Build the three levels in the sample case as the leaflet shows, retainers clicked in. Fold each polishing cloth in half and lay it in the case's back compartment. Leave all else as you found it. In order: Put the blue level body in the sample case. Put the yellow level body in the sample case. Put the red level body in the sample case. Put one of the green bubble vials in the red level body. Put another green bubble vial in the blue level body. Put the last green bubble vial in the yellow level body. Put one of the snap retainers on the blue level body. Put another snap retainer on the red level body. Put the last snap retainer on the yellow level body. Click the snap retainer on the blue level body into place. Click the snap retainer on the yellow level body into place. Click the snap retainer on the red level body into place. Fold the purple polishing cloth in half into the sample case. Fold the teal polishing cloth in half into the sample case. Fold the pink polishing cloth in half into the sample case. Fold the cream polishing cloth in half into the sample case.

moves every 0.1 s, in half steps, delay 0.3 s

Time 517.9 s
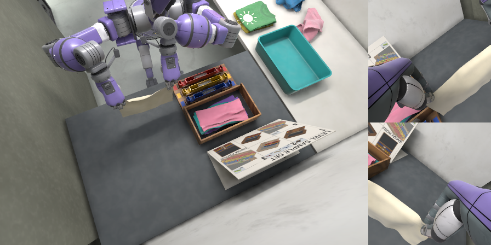C572 R446683329500600500547500412000t515532624i518546624m507545563r490543556e378674382 L490683353493600498472500596000t516448621i515435625m506455563r490457556e552664403

R564498528 L562498527500498500500e557502535
R571498528500498500500 L568498529e560492548
R571496528 L572494531e560492552
R572496531 L573494533e559502551
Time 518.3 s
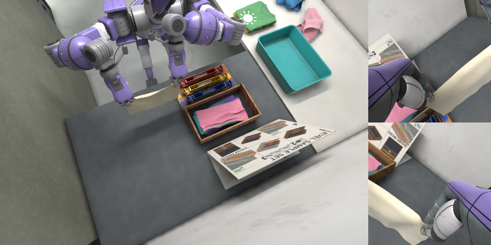C572 R456682334500600500548500412000t515532624i518546624m507545563r490543556e383671379 L500683358493600498471500596000t516448621i515435625m506455563r490457556e561664409

R572496531 L571496533502498501500
R571498528500498500500 L570498530
R572496529 L572496531
R574496530 L571496533
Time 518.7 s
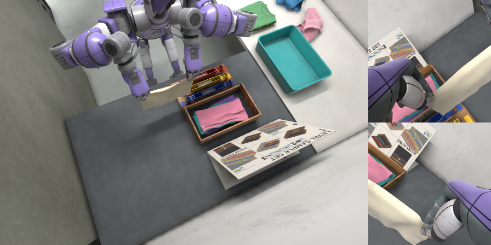C572 R470682340500600500549500413000t515532624i518546624m507545563r490543556e392667374 L515682364493600498471500596000t516448621i515435625m506455563r490457556e573665419

R572496531e558476488 L569498532501498498500
R571496528500498500500e559476490 L572496531
R571496528e560476493 L572496531
R572498531 L570498530
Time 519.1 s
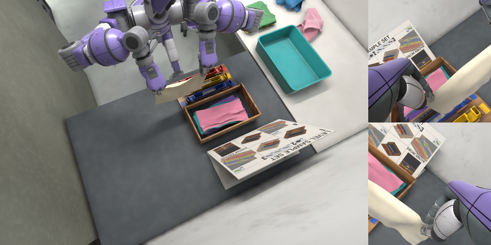C572 R486681346500600500549500413000t515532624i518546624m507545563r490543556e404663370 L529681371493600498470500595000t516448621i515435625m506455563r490457556e583668429

R574500532 L572500531500498500500
R572506531 L571504533
R568512529 L569510532e524518565
R568518525 L567518527
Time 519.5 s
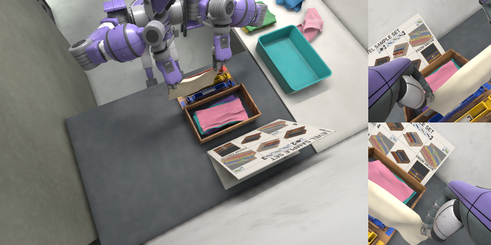C572 R500681352500600500550500413000t515532624i518546624m507545563r490543556e417659369 L544681377493600498469500595000t516448621i515435625m506455563r490457556e590673441

R562530512499498497500 L563530510
R555544493e539512495 L554544491
R540554472 L540554472498500499500
R530556461498500499500 L530558461
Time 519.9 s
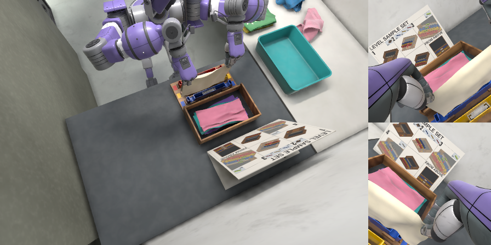C572 R514684356500600500551500414000t515532624i518546624m507545563r490543556e430658368 L558685382493600498469500595000t516448621i515435625m506455563r490457556e595678454

R522556453 L524558454496500498500
R524552449496500498500 L524552449
R526548446495502496500 L526548446494500498500
R526540446493502495500 L526542444494500498500
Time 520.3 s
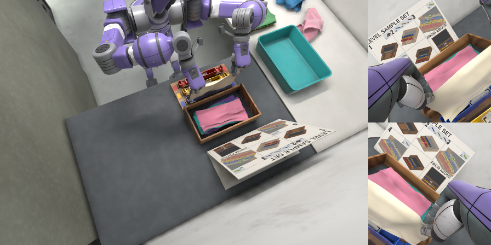C572 R521694351500600499551499414000t515532624i518546624m507545563r490543556e434662367 L564695376493600497469501595000t516448621i515435625m506455563r490457556e596682457

R524536443493502495500 L527538442494502498500
R525536441493502497500e519520497 L529536438492502499500
R525534441493502497500 L529534438492502499500
R526528446493502495500 L527530442493502497500
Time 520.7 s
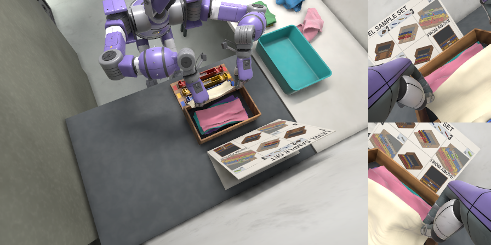C572 R527704338503600495550495413000t515532624i518546624m507545563r490543556e438670365 L571705363495600494469504595000t516448621i515435625m506455563r490457556e596687452

R521522450493502495500 L522524449493502497500
R517516461 L517516460493500497500
R514508473496500498500 L514510473
R510506482496500498500 L508506482496500498500
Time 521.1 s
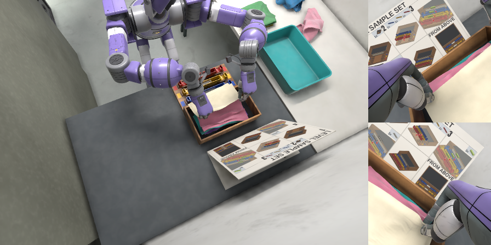C572 R532710326505599491548490413000t515532624i518546624m507545563r490543556e443674364 L576711351496599489471509595000t516448621i515435625m506455563r490457556e594691447

R504504491 L504504491
L502502496
hold
hold
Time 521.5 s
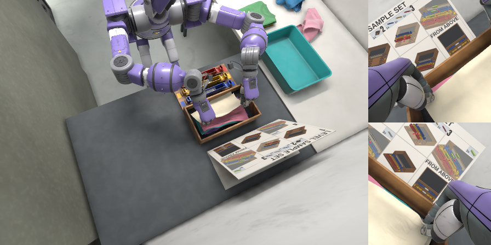C572 R534712322506599489548488413000t515532624i518546624m507545563r490543556e445676365 L578713346497599487471512595000t516448621i515435625m506455563r490457556e594692445

hold
R501502498 L502502496
R502502494500502500500 L503506493497502501500
R505506489498502499500 L506510487
R506508485498502499500 L509514484498502499500
R507510483498502499500 L509516480
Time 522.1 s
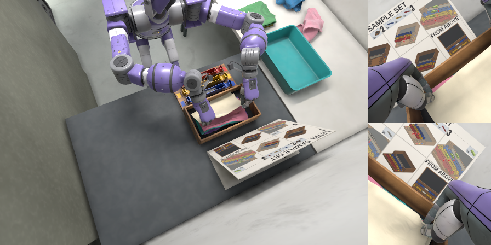C572 R534712322506599489548488413000t515532624i518546624m507545563r490543556e446676365 L578713346497599486471512595000t516448621i515435625m506455563r490457556e594692444

R507510483498504499500 L509518478498504499500
R508514486 L509520480
R507518488 L510522482
R505520489500502500500 L509520484500502500500
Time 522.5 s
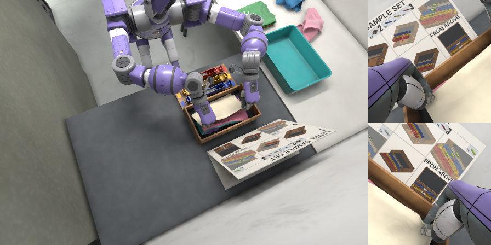C572 R535714319506599488547486413000t515532624i518546624m507545563r490543556e448678365 L580716342497599485473513595000t516448621i515435625m506455563r490457556e593694442

R504518491 L506516487
R503512493498502499500 L504512491500502500500
R502508496498502499500e502498501 L502510494
R501504498
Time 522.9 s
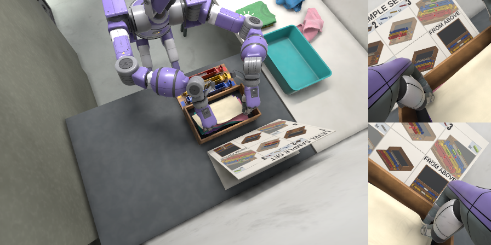C572 R536717316506599488545486412000t515532624i518546624m507545563r490543556e450680365 L582720339497599485475514596000t516448621i515435625m506455563r490457556e592695440

hold
hold
hold
R500502500
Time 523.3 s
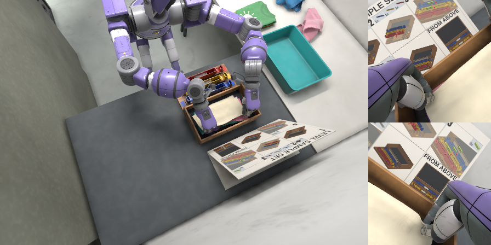C572 R537719315506599487544485411000t515532624i518546624m507545563r490543556e450680365 L582722338497599485475514596000t516448621i515435625m506455563r490457556e592696440

R500506500 L500502500
R500510500
R500512500
R500510500 L500502500
R500508500
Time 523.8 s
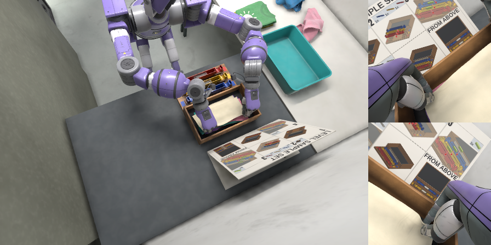C572 R537720315506599487544485411000t515532624i518546624m507545563r490543556e450680365 L582722338497599485475514596000t516448621i515435625m506455563r490457556e592696440

L500502500
R500502500
hold
hold
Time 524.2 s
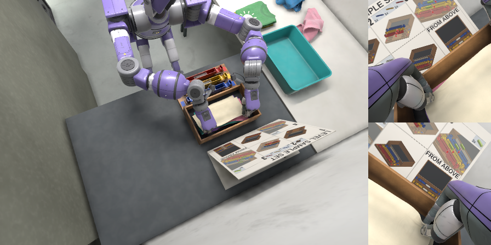C572 R537722315506599487544485411000t515532624i518546624m507545563r490543556e450681365 L582723338497599485475514596000t516448621i515435625m506455563r490457556e592696440

hold
Rt502525491i504480489m500500501 Lt502488494i503520493m500500501r500500501
Rt501514496i501495497m500499505r500498504 Lt501502500i502512497m500501505r500501504
Rt500502499i498512501m500498508r500497507 Lt500519503i500503500m500501508r500501505
Rt500497500i498518501m500500506r500499506 Lt499524503i499498500m500501509r500503507
Ri497519501m500500506r500499506 Lt499522502i499494501r500502507
Rt500495501i498512501m500500505r500500504 Lt499511501m500501503r500501505
Ri499503501 Lm500500502
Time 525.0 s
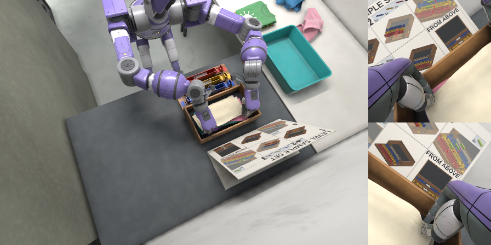C572 R537722315506599487544485411000t515533624i517549624m507544567r490541559e450681365 L582723338497599485475514596000t516454622i516439624m506456567r490458559e592696440

Ri500499500
hold
hold
hold
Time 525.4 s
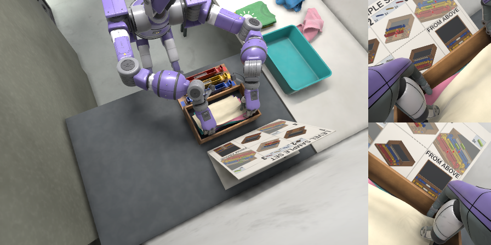C572 R537722315506599487544485411010t515529624i515565625m507543575r490540566e450681365 L582723338497599485475514596013t515473624i515433625m506457574r490460566e592696440

hold
R500492500 L500494500
R500482500 L499484502
R499472502 L499472502
R498464504502500501500 L499464502
R497458507 L498460506e501478498
R494454513504498502500 L493456510502500501500
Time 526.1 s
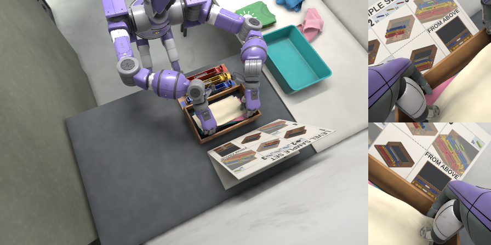C572 R537719315506599487544485411010t515529624i515564625m507543575r490540566e450680365 L582720338497599485475514596013t515473624i515433625m506457574r490460566e592695440

R493458521506496502500e494470504 L488458517506498502500
R491462527507496503500 L486462522508498501500
R488466532507494505500 L483466525510498502500
R488468534508494506500 L482466527510498502500
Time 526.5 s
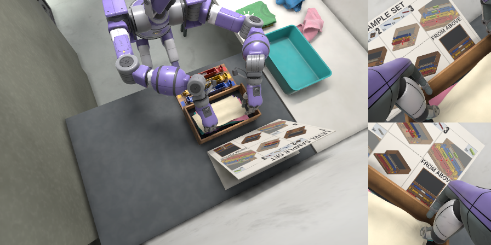C572 R536712317506599488545487411010t515529624i515564625m507543575r490540566e450677366 L581713339496599485475513596013t515473624i515433625m506457574r490460566e592692440

R488470532509496504500 L483470525509498504500
R490474528507496503500 L486474522507498503500
R492482523505496504500 L488480517506498501500
R496486515505496504500 L490486513506498501500
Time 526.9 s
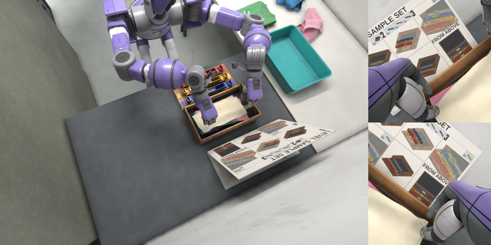C572 R534703324503600494549493413010t515529624i515564625m507543575r490540566e448671366 L578705345495600492473506596013t515473624i515433625m506457574r490460566e592687439

R498492510504498502500 L494492508
hold
hold
hold
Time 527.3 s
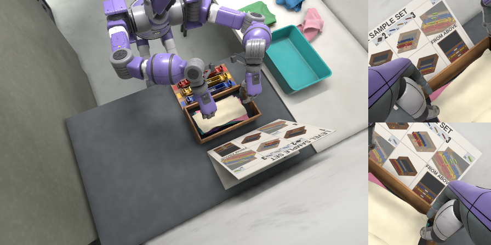C572 R532700329501600498551498414010t515529624i515564625m507543575r490540566e447669367 L575701348494600496472502596013t515473624i515433625m506457574r490460566e591686439

R501504494
R502510486498500499500
R504516476
R504520469496500498500
R504524465496500498500
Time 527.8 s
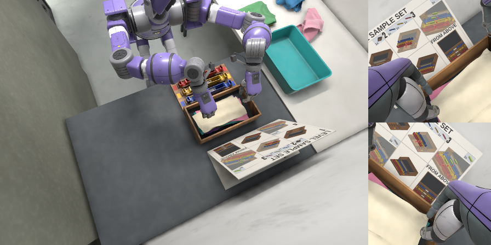C572 R532700328501600498551498414010t515529624i515564625m507543575r490540566e447670367 L575701349494600496472502596013t515473624i515433625m506457574r490460566e591686439

R505528463495500496500
R505532463
R505536467496500498500
R503540477e505514498
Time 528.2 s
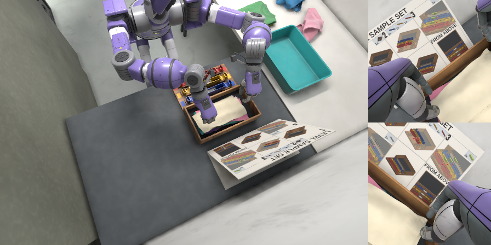C572 R533705322502600496551496414010t515529624i515564625m507543575r490540566e449673366 L575701349494600496472502596013t515473624i515433625m506457574r490460566e591686439

R503546488498500499500
R500546496
R501544498
R501538498
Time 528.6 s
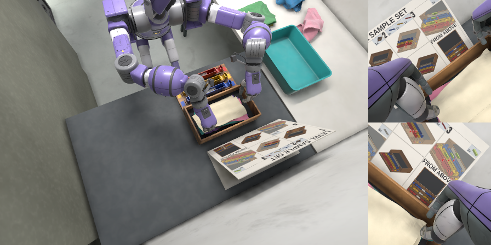C572 R534711316503600494551493414010t515529624i515564625m507543575r490540566e450676366 L575701349494600497472502596013t515473624i515433625m506457574r490460566e591685439

R502530501
R500520500
R500512500t501506499i501495499m500500499
Rt501514496i502487496m500500497r500500497
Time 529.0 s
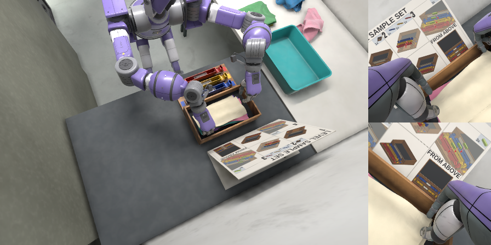C572 R534721315503600494551493414010t515529624i515564625m507543575r490540566e449681365 L575701349494600497472502596013t515473624i515433625m506457574r490460566e591685439

R500502500t502521493i503480493
Rt501514495i502487495m500500497r500500497
Rt501507498i501492498m500500497r500500497
Rt501502500i500498500m500500497
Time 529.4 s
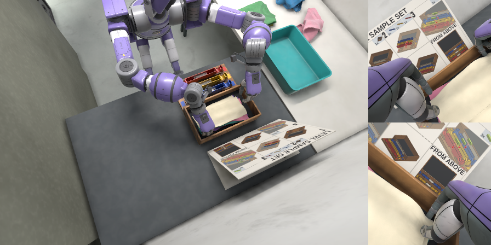C572 R534723315503600494551493414003t516534623i516560624m507544574r490540565e449682364 L575701349494600496472502596013t515473624i515433625m506457574r490460566e591685439

Rt501500501i500500501m500500497r500500497
Rt501499501m500500497r500501497
Rm500500497
Ri500499500r500501499
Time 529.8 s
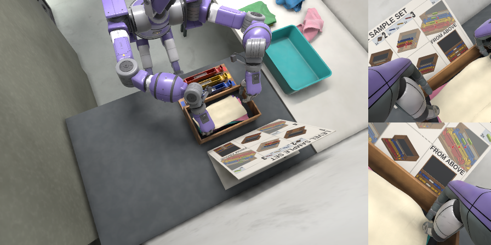C572 R534723315503600494551493414000t515538622i516557624m507544570r490541561e449682364 L575701349494600496472502596013t515473624i515433625m506457574r490460566e591685439

Rt500499500i500501500m499500500r500500501
Rm500500502r500500503
Rm500500502
Rt500497501i499503501m500500502r500499503
R499500502t500493501i499507501m500500505r500499504
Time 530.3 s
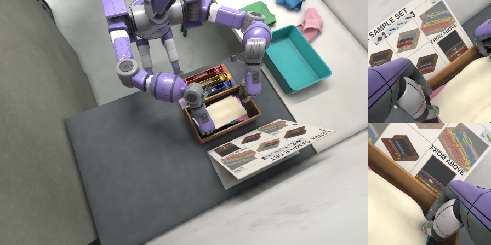C572 R534723315503600494551493414000t515536623i516558625m506544567r490541559e449682364 L575701349494600496472502596013t515473624i515433625m506457574r490460566e591685439

Rt500490501i499509501m500500505r500499505
Rm500500505
hold
hold
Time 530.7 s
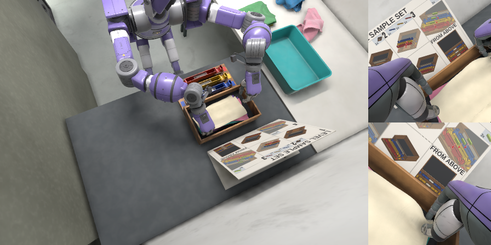C572 R534723315503600494551493414006t515532624i515563625m507544571r490540563e449682364 L575701349494600496472502596013t515473624i515433625m506457574r490460566e591685439

hold
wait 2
R499498502
hold
hold
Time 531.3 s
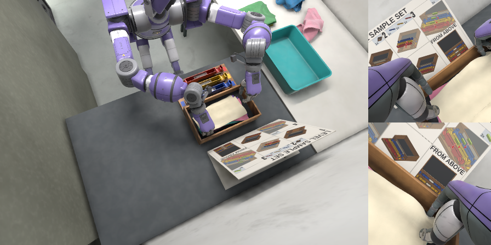C572 R534723315503600494551493414015t515525624i515568626m507544574r490540566e449682364 L575701349494600496472502596013t515473624i515433625m506457574r490460566e591685439

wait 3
R500492500
R500482500
R499470502
R499462502
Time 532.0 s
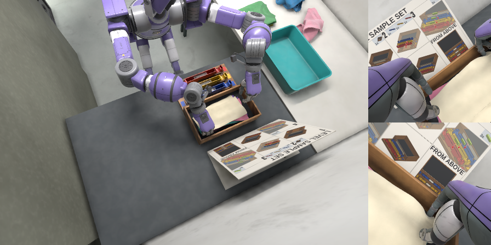C572 R534723316503600494551493414015t515525624i515568626m507544574r490540566e448682364 L575701349494600496472502596013t515473624i515433625m506457574r490460566e591685439

R498456504
R498454510
R497456518502500501500e496472505
R493458525504500502500e491470505
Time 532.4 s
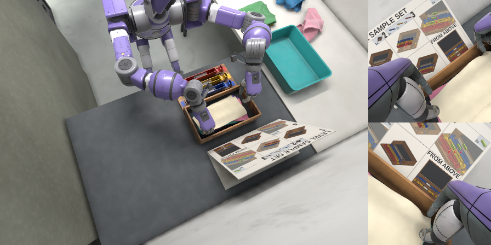C572 R534717316504600494551493414015t515525624i515568626m507544574r490540566e449680365 L575701349494600496472502596013t515473624i515433625m506457574r490460566e591685439

R493462532504500502500e492474503
R491464535503500503500e493478501
R492470534503500503500e494478504
R494474528504500502500
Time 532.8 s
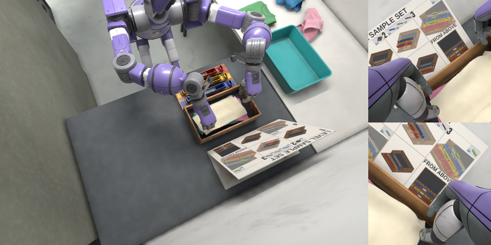C572 R533707320503600495551494414015t515525624i515568626m507544574r490540566e447673366 L575701349494600496472502596013t515473624i515433625m506457574r490460566e591685439

R495480522504500502500
R497484518
hold
R499498502
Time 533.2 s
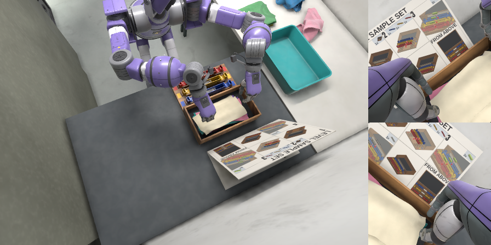C572 R531701327502600497551497414015t515525624i515568626m507544574r490540566e446669366 L575701349494600497472502596013t515473624i515433625m506457574r490460566e591685439

hold
hold
R493492510t500495500i500505500 L497490512t500506500i499494500
R486480522502500501500t500490500i500511500 L493480525501500498500t500512500i499488500
R476466535502498501500t500485500i500516500 L491466542502500496500t501516500i500484500
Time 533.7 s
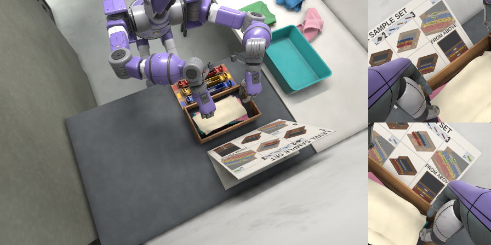C572 R531700328501600498551498414015t515525624i515568626m507544574r490540566e446669367 L575701349494600496472502596013t515473624i515433625m506457574r490460566e591685439

R469460548t500482500i500518500 L488458554503500497500t500518500i500482500
R460456557502498501500t500481500i500518500 L482454566503500497500t500518500i500482500e509474534
R455454565t500483500i500516500 L478452576503500497500t500517500i500484500
R451456568502498501500 L479454580503500497500
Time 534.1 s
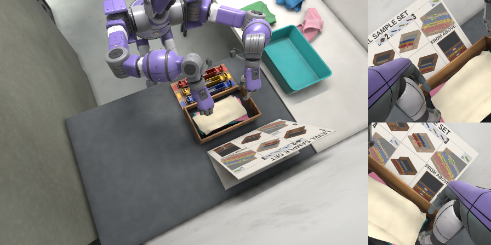C572 R528695334501600499552498414033t515514624i515580626m507544574r490540566e441666367 L574696355495600497472501596032t515486624i515420625m506457574r490460566e593683443

R448460569e455470509 L480458583503500497500
R447464567501498503500e454472511 L478460582t500502500
R449466563e458476510 L479462578502500496500
R456470557502498501500e463480510 L482468568
